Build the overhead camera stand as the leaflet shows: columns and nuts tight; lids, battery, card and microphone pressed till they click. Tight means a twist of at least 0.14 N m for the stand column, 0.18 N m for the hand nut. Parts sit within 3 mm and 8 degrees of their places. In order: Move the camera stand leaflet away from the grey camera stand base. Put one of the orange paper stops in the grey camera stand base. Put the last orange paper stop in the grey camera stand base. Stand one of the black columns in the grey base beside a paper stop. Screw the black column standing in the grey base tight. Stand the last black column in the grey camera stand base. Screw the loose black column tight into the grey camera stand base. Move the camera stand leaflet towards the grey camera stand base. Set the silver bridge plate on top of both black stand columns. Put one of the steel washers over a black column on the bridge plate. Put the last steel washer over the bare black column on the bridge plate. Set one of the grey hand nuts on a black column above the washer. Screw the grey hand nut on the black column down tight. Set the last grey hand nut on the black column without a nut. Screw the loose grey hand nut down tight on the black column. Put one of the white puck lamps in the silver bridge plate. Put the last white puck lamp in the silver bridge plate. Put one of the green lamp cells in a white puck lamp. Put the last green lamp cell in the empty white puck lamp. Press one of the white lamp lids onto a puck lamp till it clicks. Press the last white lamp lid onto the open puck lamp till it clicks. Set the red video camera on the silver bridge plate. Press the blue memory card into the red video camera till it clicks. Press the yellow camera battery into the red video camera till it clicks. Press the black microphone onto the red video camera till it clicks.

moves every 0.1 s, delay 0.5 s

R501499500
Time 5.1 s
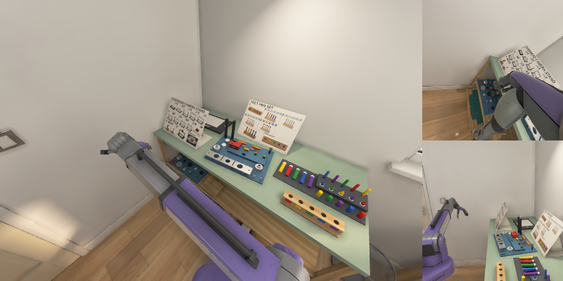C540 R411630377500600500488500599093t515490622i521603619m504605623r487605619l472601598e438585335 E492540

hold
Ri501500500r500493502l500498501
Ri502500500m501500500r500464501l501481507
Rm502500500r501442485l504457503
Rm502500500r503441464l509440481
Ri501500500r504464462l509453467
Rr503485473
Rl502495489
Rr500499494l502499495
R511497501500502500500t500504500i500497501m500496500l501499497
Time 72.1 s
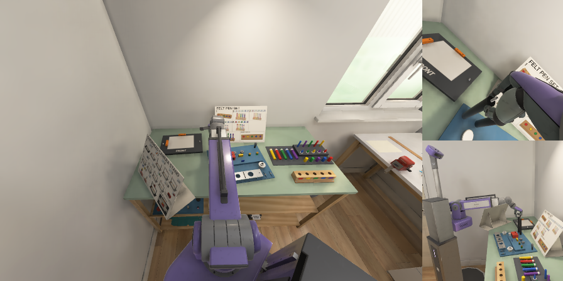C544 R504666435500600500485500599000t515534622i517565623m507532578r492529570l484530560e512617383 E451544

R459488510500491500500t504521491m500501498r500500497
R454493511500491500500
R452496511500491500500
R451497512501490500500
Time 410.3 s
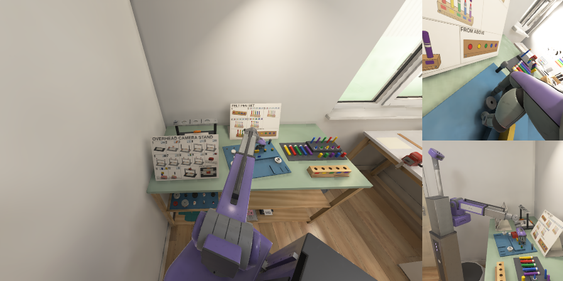C544 R591705446500600500595500533022t515519622i515576623m506536587r491532578l482532570e557650410 E451544

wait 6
Rt500502500i500498500
Rt500505500i500489499
Rt500506500i500488499
Rt500505500
Rt500504500i500497500
Rt500502499i500501500
Rt501507498i501495499m500499498r500499498l501500499
Rt501511497i502489498m500498496r500499496l501499496
Rt500507498i501491498m500498496l502499496
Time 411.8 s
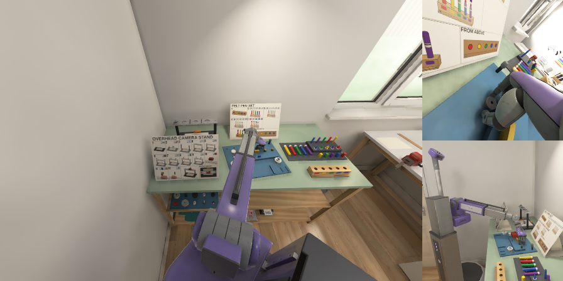C544 R591705446500600500595500533013t515523622i515567623m506536587r491532578l482532570e557650410 E451544

Rt500508498i501491498m500498496r500499496l502499496
Rm500498496r500499496l502500496
Rt501509498m501499496r500499496l501499496
Rt501510497m501499496r500499496l501499496
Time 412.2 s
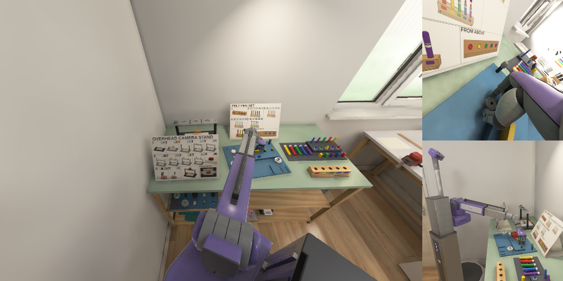C544 R591705446500600500595500533010t515526622i515566623m506536586r491531578l482532570e557650410 E451544

Ri501491498m500499496r500499496l500499496
R499497499m500499496r500499496
R499488499500499500500i502490498m500499496r500499496l500500498
R498479500500496500500t501510497m500499496r500500496l501501498
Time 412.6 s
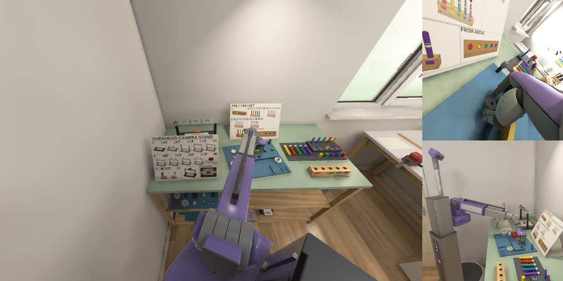C544 R591705446500600500595500533008t515526622i516564622m506534581r492530573l483531564e557650410 E451544

R493471502500489500500i501489498m500500496r500500496
R486467504500484500500
R479467506500481500500t501511497i501488497m500501498r500500497
R474469508500480500500t501512497
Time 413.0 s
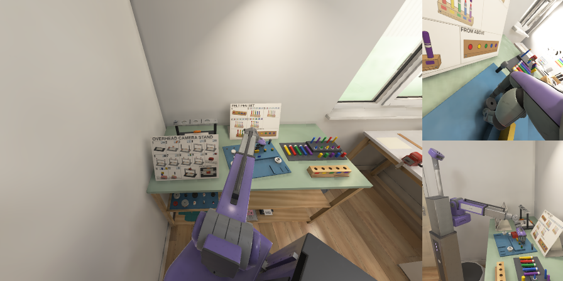C544 R591705446500600500595500533007t515527621i515565622m507532576r492529569l483530559e557650410 E451544

R471473509500481500500m500500499l500500501
R468474510500481500500
R464476512500480500500
R463477512501481501500
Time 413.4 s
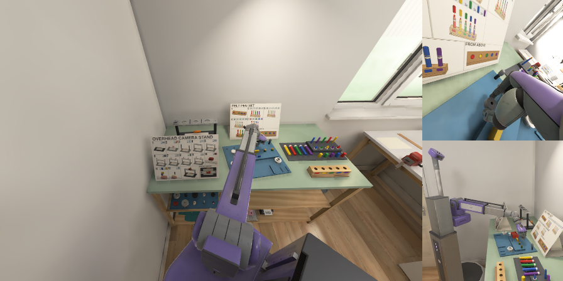C544 R588695447500600500589500545007t515526621i515564622m507532571r492528565l484531557e556641407 E451544

R463478512500481501500
R462477512500480501500
R462477513500480500500
R461477513501481501500
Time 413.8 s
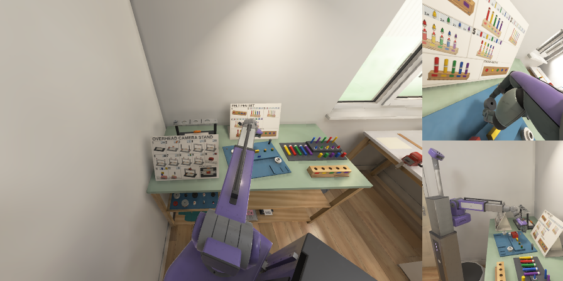C544 R577683451501600500574500568007t515526621i515564622m507532570r492528565l483531556e550631405 E451544

R461478512500481501500
R462478512500481501500
R462477513500480501500
R462478512500480501500
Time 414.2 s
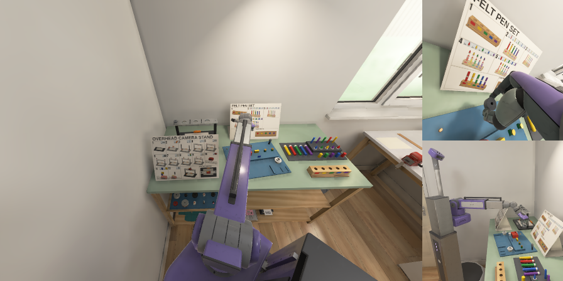C544 R562674456501600499552500585007t515527621i515564622m507532570r492528565l483531556e543624406 E451544

R462478512501481501500
R462478512500481501500
R462478513500481501500
R462478513500480501500
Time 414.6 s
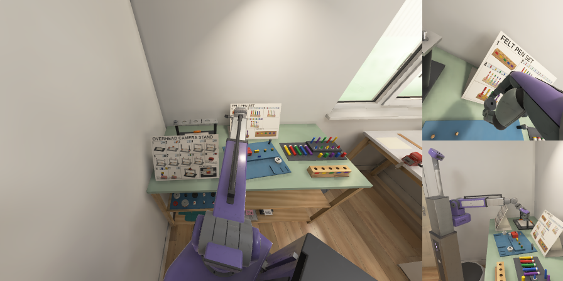C544 R546665461501600500527500596007t515527621i515564622m507532570r492528565l483531556e536616409 E451544

R462478512500480501500
R463479512500481500500
R465483512500481500500
R469489510500482501500
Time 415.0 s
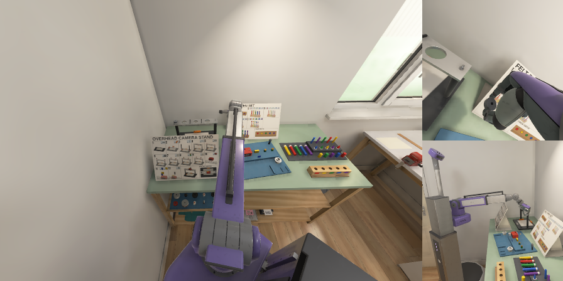C544 R531656466500600500500500600007t515527621i515564622m507532570r492528565l483531556e530608414 E451544

R481501506500485501500
R493511502500490501500
R499510500
hold
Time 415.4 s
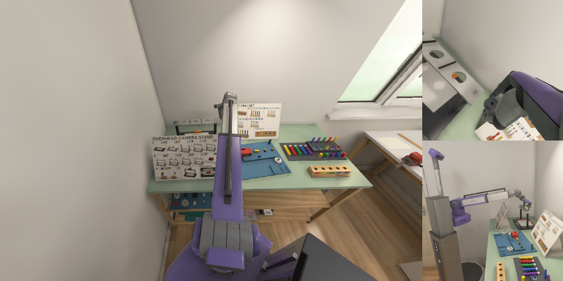C544 R515648472501600500473500596007t515527621i515564622m507532570r492528565l483531556e523601421 E451544

hold
hold
hold
hold
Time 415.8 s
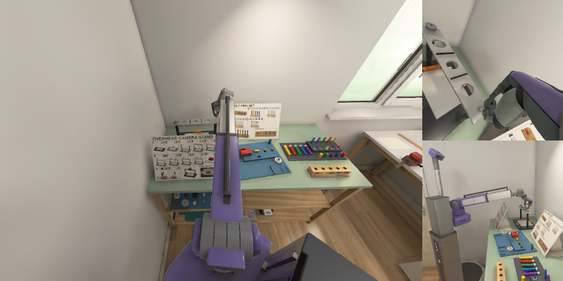C544 R507647475501600500453500588007t515527621i515564622m507532570r492528565l483531556e521601427 E451544

R501499498
hold
hold
hold
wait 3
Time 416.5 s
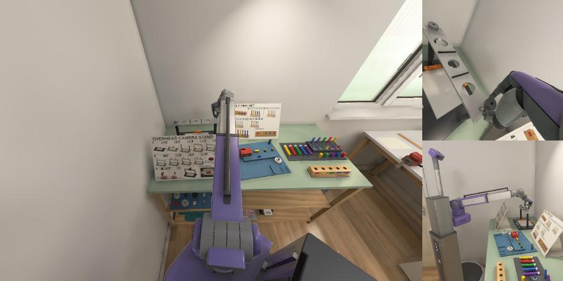C544 R507648475500600500452500588007t515527621i515564622m507532570r492528565l483531556e521602427 E451544

R500501499
R499503499
R499505499
R499505498
R500505498
R500504499
R500504499
R500504499
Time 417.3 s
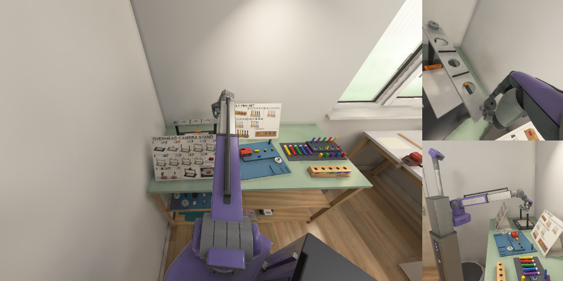C544 R507649475500600500452500588007t515527621i515564622m507532570r492528565l483531556e521602427 E451544

R500504499
R500504499
R500504499
R499503499
